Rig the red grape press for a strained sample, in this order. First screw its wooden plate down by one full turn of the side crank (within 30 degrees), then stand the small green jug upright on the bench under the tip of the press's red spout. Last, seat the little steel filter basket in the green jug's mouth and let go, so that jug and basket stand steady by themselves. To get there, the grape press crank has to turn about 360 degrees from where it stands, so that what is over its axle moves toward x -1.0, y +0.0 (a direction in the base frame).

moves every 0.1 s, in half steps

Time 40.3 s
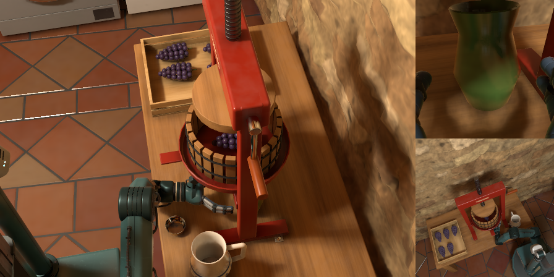C555 R499875461600507499499500400097t500443622i510555623m490555623e440826426

R542498496t500502500i500498500m500498500
R535498498t500507501i500495501m500495501
R530498498t500498500i500501500m500502500
R529498498t500498499m500501499
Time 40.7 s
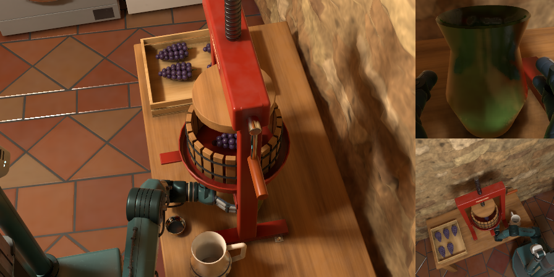C555 R507875461600507499499500400089t500448623i510552624m490552624e445827425

R524498498t500497499
R513498499
hold
hold
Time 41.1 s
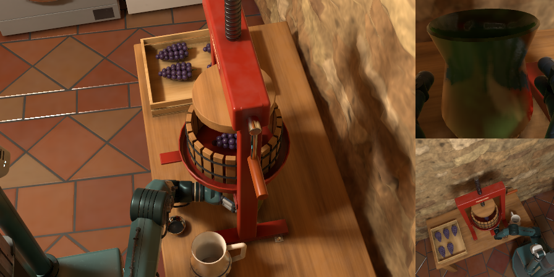C555 R511875461600507499499500400093t500446622i510553624m490553623e447827425

Rt500505500i500497500m500496500
Rt500513500i500489500m500488500
Rm500488500
Rt500509500i500489500m500488500
Rt500503500i500491499m500501500
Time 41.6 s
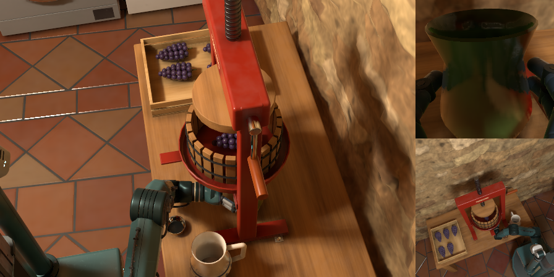C555 R511875461600507499499500400073t500456622i510543624m490545623e447827425

Rt500500501i500498500m500494501
Rt500508501i500495500m500488500
Rt500515500i500491500m500482500
R501498498i500490500m500484500
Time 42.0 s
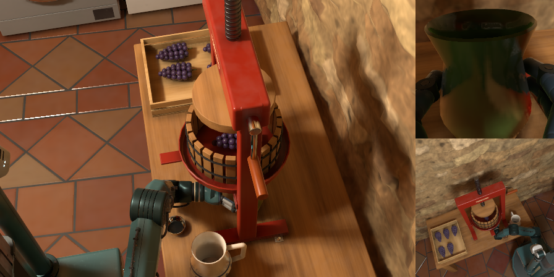C555 R511875461600507499499500400070t500456623i510538623m490544623e447827425

R501494498t500520498i500486499m500479499
R498492499
R496488499m500479498
R494488498t500520498
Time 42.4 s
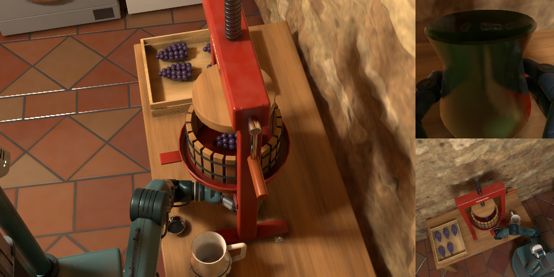C555 R511875461600507499499499400068t500457623i510537623m490543623e447826424

R494492498
R496494499
hold
hold
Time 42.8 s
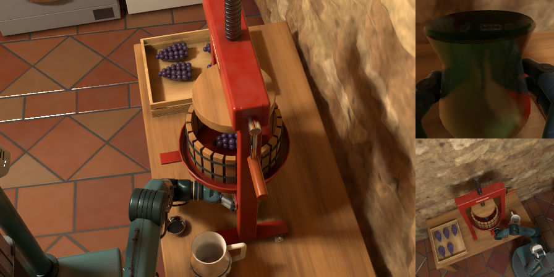C555 R510873461600507499499500400068t500457623i510537623m490542623e447825424

R479496499
R456496499
R434494501
R420492502502498501500
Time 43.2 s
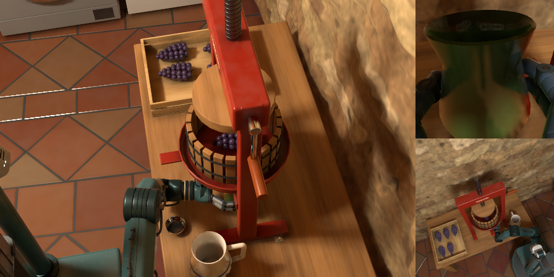C555 R501873461600507500500500400068t500457623i510536623m490542623e442824425

R406494506502490501500
R398496511500482500500
R396496517500476500500e441496487
R395496519500472500500e442494483
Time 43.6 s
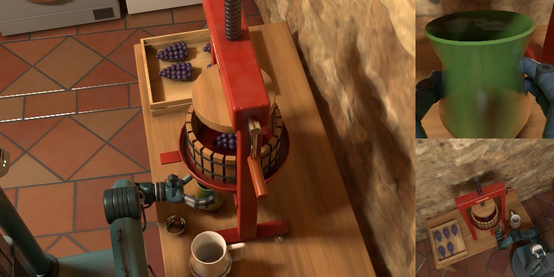C555 R482872463599507510510500401068t500457623i510536623m490542623e429822423

R399496518500472500500e445492493
R403498520500472500500e448494496
R415498517500476500500e456498492
R429496514500480500500
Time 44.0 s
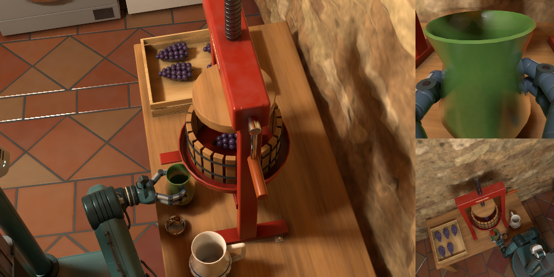C555 R461872468595507531531500405068t500457623i510536623m490542623e418820421

R447498510500484500500
R464502506500488500500
R480506503
R491508501500498500500
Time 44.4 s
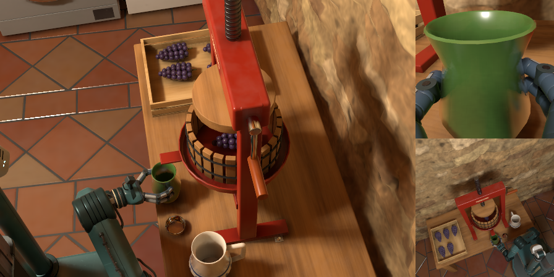C555 R450873471591507541541500409068t500457623i510536623m490542623e414820420

R498510499
R500510500t500516499i500491499m500485499
R500506500t500505500i500497500m500495500
Rt500499500i500501500m500501500
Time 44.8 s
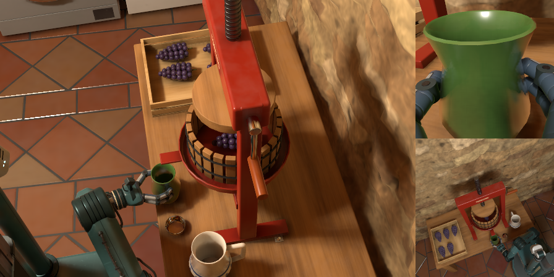C555 R449875471591507541541500409069t500456622i510536623m490542623e413822421

Rt500498500i500502500m500502500
Rt500497500i500504500m500503500
Rt500497500i500505500m500504500
Rt500490500i500515500m500511500
